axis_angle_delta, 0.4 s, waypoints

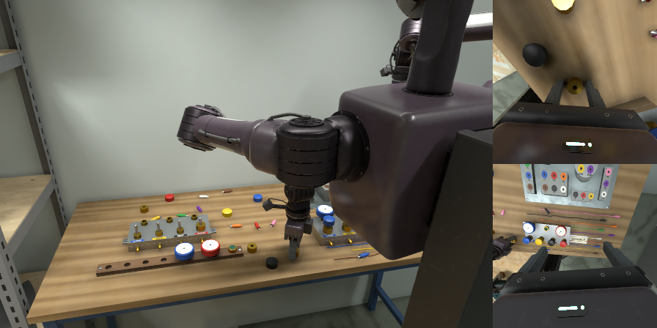R 405 -315 344, 0 0 -100, 0 -100 0, 110. L 320 72 16, 0 0 -100, 76 -65 0, 44. Base. Camera -369 511 673, 84 -34 -42, -38 -93 1

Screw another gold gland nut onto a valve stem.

right position: 0.0 0.0 0.0
left position: 0.0 0.0 0.0; gripper: 2.3
base: 0.0 0.0 0.0
